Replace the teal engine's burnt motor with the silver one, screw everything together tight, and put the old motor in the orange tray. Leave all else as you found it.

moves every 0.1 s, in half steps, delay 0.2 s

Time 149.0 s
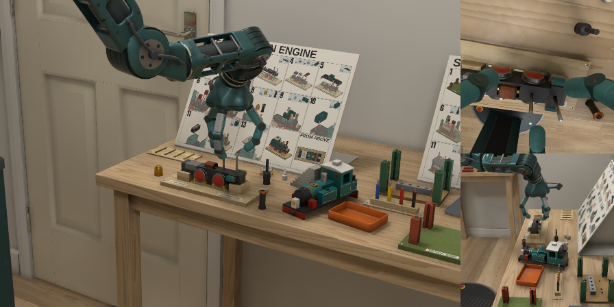C519 R493632641501600500571499430063t500451653i530517641m468518643e454568587

R479520505500482502500t500512486i497498499m502499498
R494514501t500511490i498499500m502499499
Rt500509494
Rt500502502i498499499m503498499
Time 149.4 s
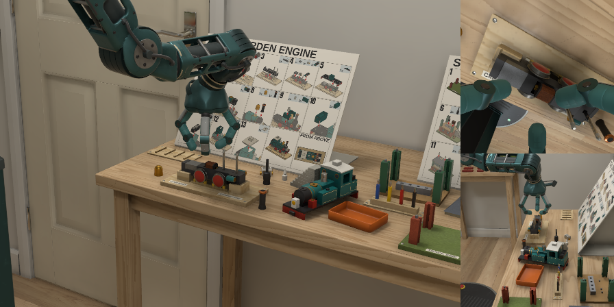C519 R485635643501600500585500447042t500467640i524514636m476514636e453568589

Rt500499503i493496497m508495497
Rt500497500i499500500m501500500
Rt500504497
R500500500
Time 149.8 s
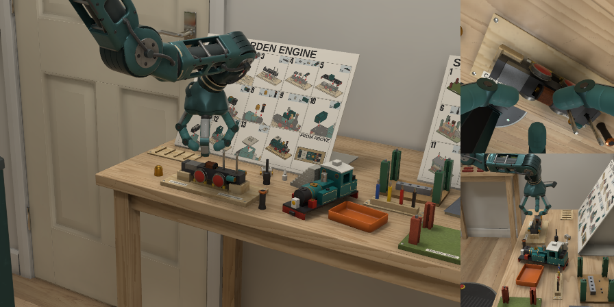C519 R485636643500600500585500447033t500470639i520511635m480511635e453568589

Rt500504499i502501501m498501501
R500512500
R502528498500502500500
R502534498
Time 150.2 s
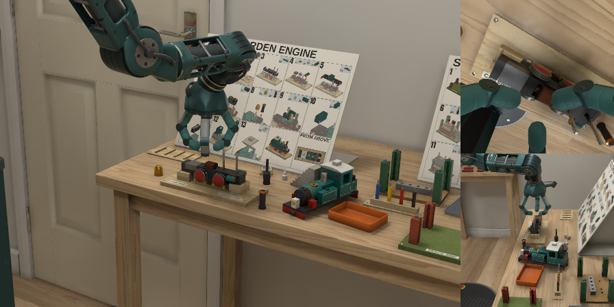C519 R485636643500600500585500447034t500474636i522513636m478513636e453568589

R500528498
R500518500
hold
hold
